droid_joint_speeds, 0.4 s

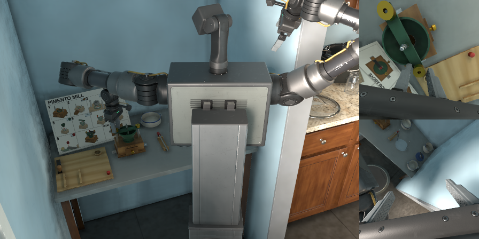R joints 32 138 50 135 -43 62 118, 217 -226 714, 52 20 -83, 85 -22 48, 110. L joints 91 70 -121 104 -61 -6 -164, 401 506 149, 0 0 -100, -96 28 0, 32. Torso joints 899. Base. Camera -1101 55 1201, 83 6 -55, 6 -100 -3

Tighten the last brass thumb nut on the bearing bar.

[0.00, -0.01, 0.00, 0.01, 0.00, -0.01, 0.01, 0.00, -0.10, 0.02, 0.14, 0.00, -0.04, -0.02, 1.60, 0.71, 0.004, 0.000, 0.000, 0.000]
